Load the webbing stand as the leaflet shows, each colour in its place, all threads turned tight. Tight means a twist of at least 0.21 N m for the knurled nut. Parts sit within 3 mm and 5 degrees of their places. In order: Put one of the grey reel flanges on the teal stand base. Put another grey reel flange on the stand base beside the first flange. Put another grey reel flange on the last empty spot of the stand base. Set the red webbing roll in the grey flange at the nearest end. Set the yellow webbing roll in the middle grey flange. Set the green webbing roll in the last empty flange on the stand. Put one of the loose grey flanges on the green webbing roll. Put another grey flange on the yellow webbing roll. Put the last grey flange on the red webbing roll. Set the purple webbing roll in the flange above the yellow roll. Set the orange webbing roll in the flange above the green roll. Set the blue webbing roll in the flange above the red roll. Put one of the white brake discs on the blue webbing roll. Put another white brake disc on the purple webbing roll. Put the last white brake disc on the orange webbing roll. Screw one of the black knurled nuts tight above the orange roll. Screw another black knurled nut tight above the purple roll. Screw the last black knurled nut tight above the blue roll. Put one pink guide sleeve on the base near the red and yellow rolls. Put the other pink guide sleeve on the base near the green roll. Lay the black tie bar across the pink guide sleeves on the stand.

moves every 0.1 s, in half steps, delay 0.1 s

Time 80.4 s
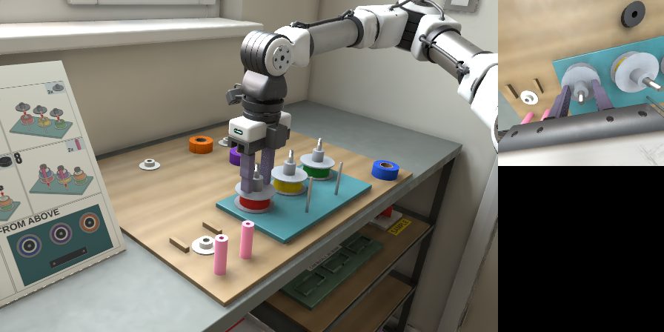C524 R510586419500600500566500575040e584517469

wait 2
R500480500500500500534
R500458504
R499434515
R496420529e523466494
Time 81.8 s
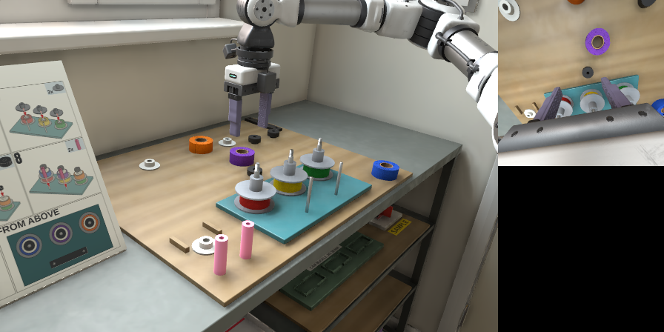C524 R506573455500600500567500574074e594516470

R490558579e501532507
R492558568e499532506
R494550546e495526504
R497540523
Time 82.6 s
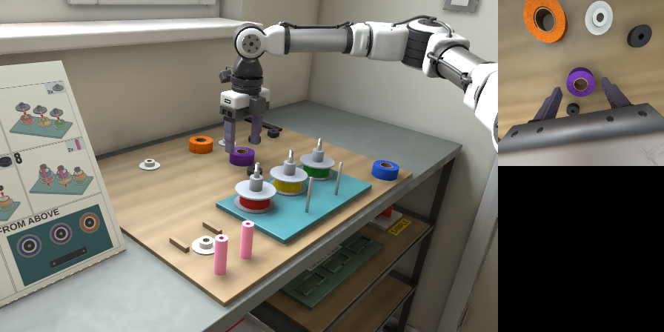C524 R504589473500600500567500574074e594526472

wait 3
R500508500
R500516500
R500528500
R500532500500500500477
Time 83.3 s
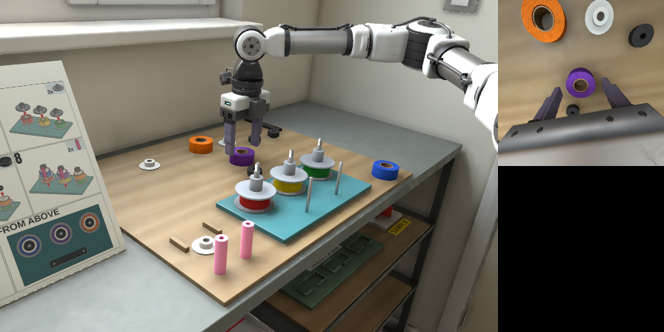C524 R504591473500600500567500574074e594527472

R500524500
R500512500
hold
hold
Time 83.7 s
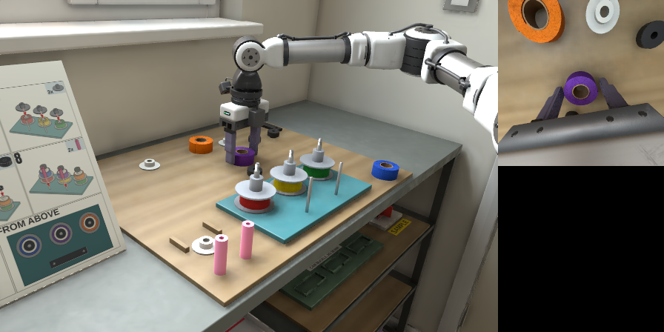C524 R504596473500600500567500574060e594530473

hold
hold
R500500500500500500493
R500500500500500500504
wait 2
R503484495
R507466486e510476498
R521450468e520462497
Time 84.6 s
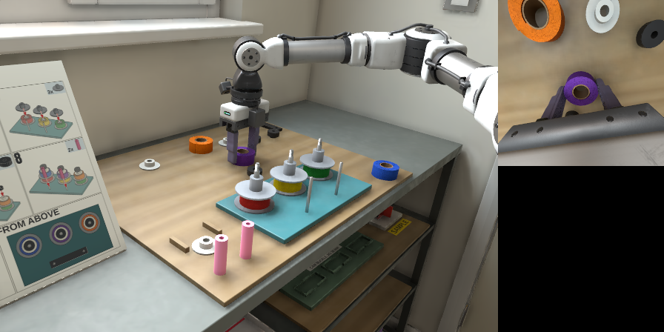C524 R504595472500600500567500574056e594530473

R533444450
R541442440
R543444435
R545448431e533464493
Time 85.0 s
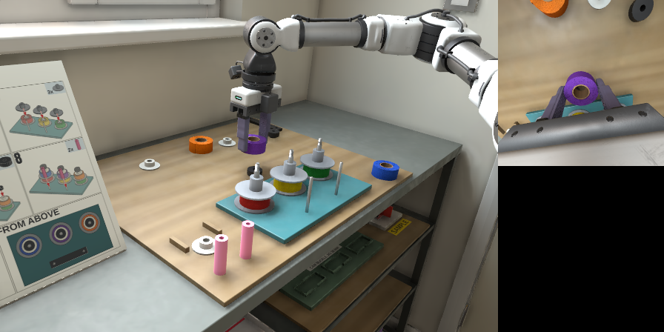C524 R510583462500600501567500574056e600522472

R547450432e534462491
R548454430e532468490
R546462429e531474492
R539492439
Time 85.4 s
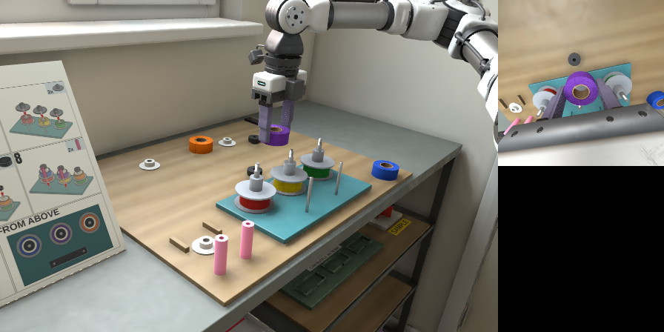C524 R520572447500600501567500574056e608514470

R529522454
R515536476
R504534493
R501522498
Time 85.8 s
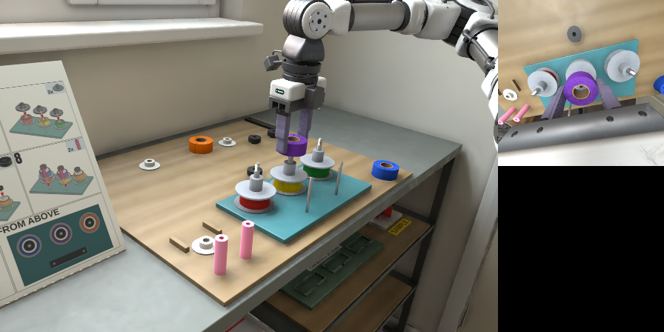C524 R527575438500600500567500574056e611514470

R500510500
hold
hold
hold
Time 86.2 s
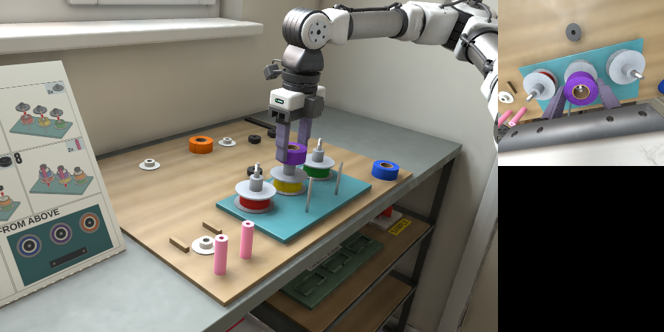C524 R527578437500600500567500574056e611516470

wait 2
R500504500
R500508500
R500514500
R500516500
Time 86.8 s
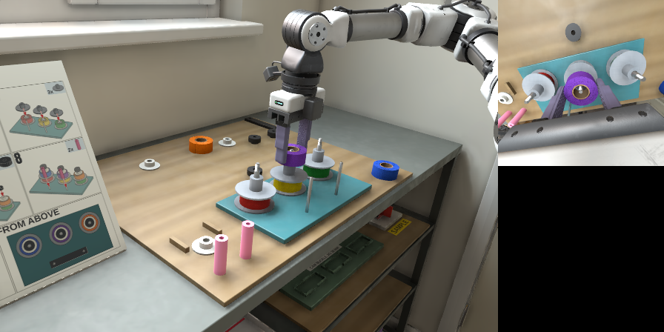C524 R527579438500600500567500574056e611516470

hold
R500502500
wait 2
R500506500
R500512500
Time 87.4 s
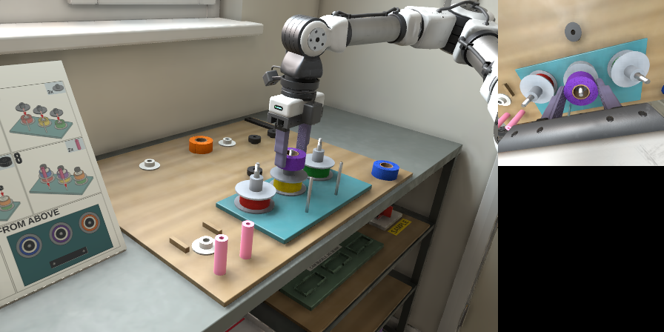C524 R527581437500600500567500574056e610518471

R500516500e500500500
R500518500
R501514498
R501510498500500500518
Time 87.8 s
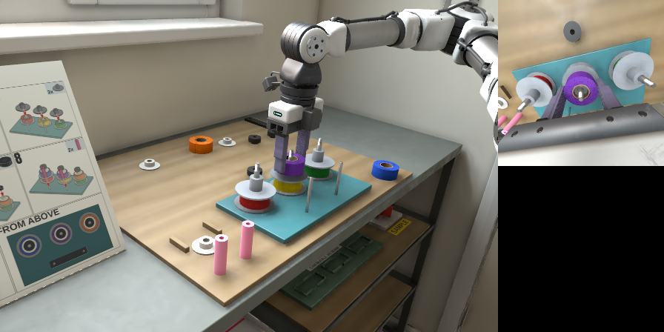C524 R527584438500600500567500574056e610518471

R500506500
hold
hold
hold
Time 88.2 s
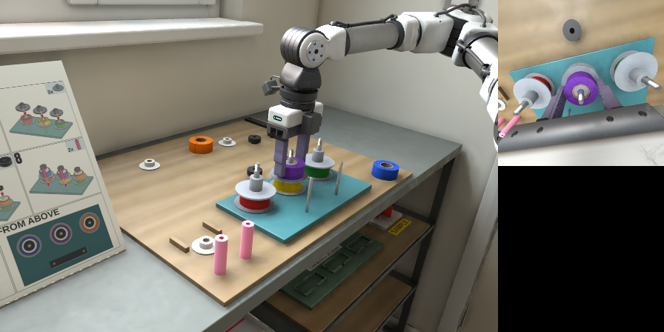C524 R527585437500600500567500574061e610519471

hold
hold
hold
R497480501
R491462509
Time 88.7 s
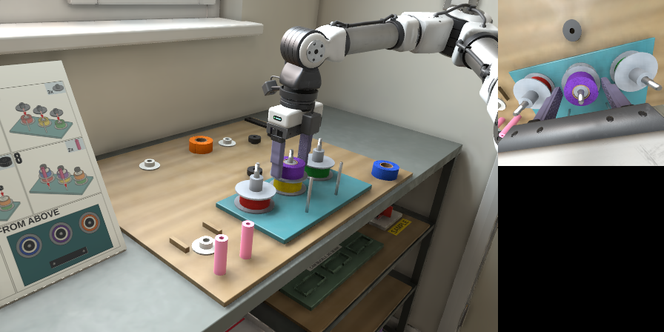C524 R527585437500600500567500574074e610519471

R470458532
R447464554e469488499
R433478567e457494500
R430492574e452506502
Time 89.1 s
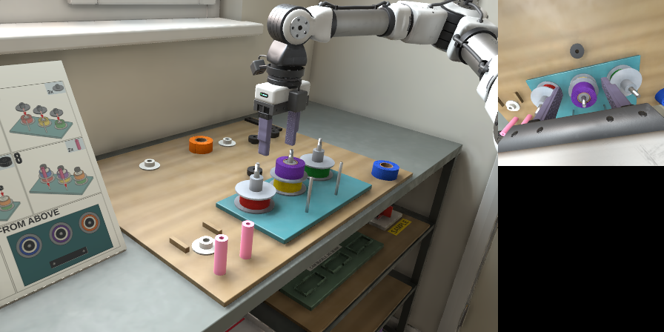C524 R518576446500600500567500574074e606516471

R429502576e447514502
R427508575e442512499
R427514575
R427516575
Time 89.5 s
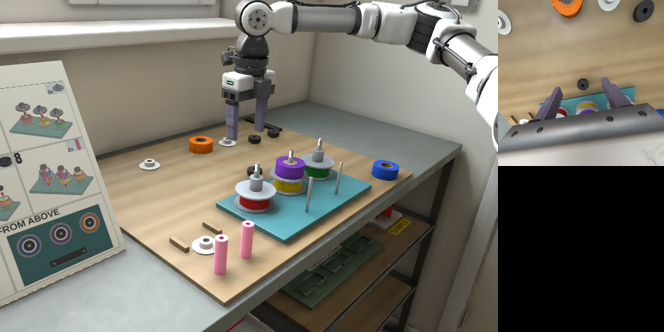C524 R503577462500600500567500574074e594518471

R427520575e430522491
R428524573e426520486
R432530570502502501500e425528483
R440536563e431532482
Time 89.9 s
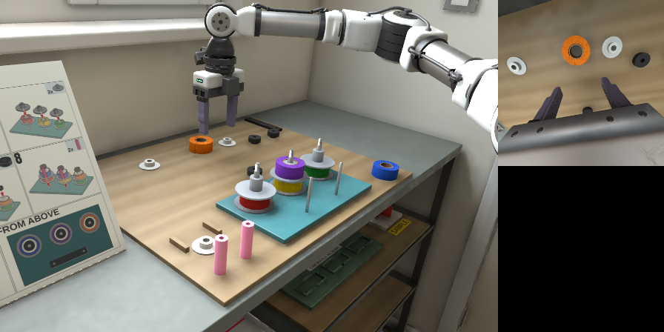C524 R487581478501600499567500574074e579523469

R457538543e454526485
R476534524e475520491
R490522511e488508496
Re498502499
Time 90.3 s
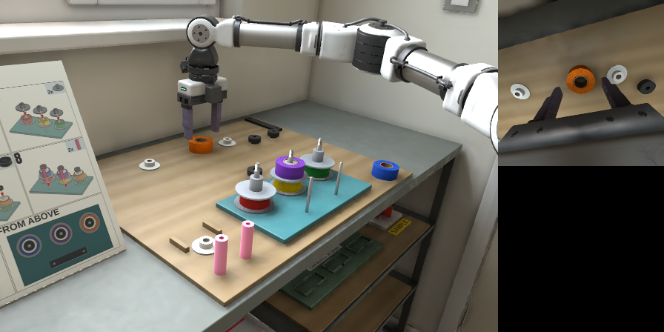C524 R480589486501600500568500574074e567529465

hold
hold
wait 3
R500508500
R500518500
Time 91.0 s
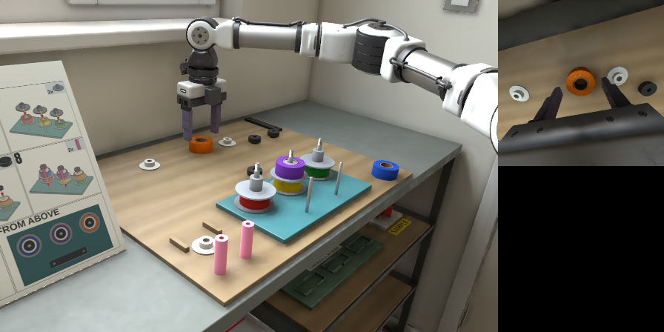C524 R479589486500600500568500574074e567529465

R500528500
R500534500500500500477
R500524500
R500512500
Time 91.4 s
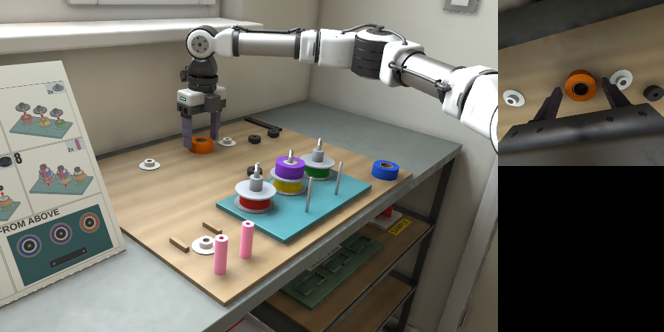C524 R479595486500600500568500574074e567532466

hold
hold
hold
hold
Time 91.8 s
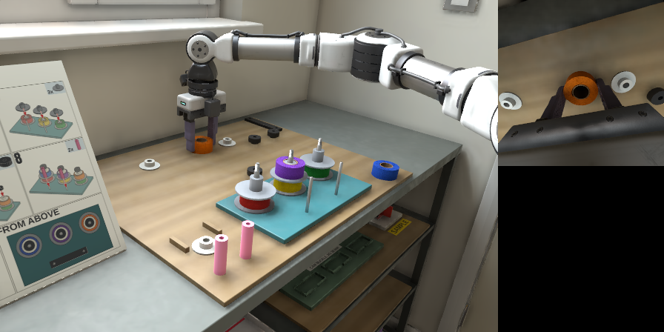C524 R479596486500600500568500574056e567533466

R500500500500500500493
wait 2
R510486494
R524472488
R550462479
R569460468e579464521
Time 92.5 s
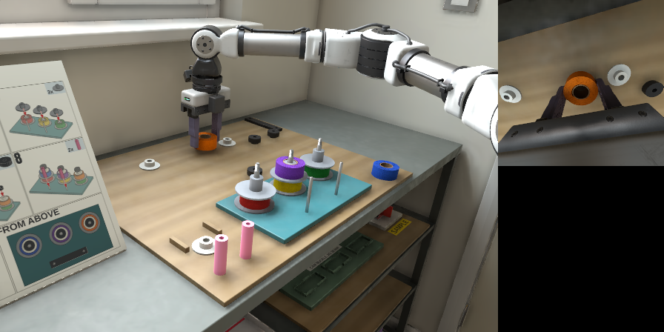C524 R483592484500600500568500574056e570531467

R580458463
R585460459
R587460460e587472510
R587460460e584468503
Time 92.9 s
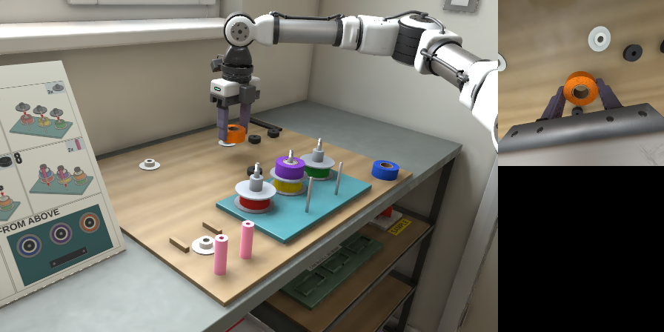C524 R500583476500600501568500574056e588525471

R587462460e584470499
R587464460e584474494
R587464460e584476490
R588466458e584480486
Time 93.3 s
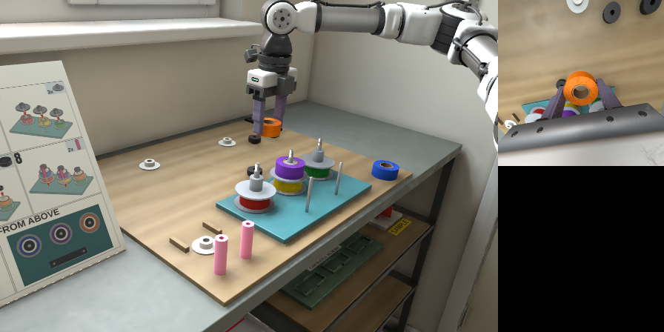C524 R519575467500600501568500574056e607518471

R588470458e586482482
R587478460e585488479
R575500465e573500482
R557526473e554514488
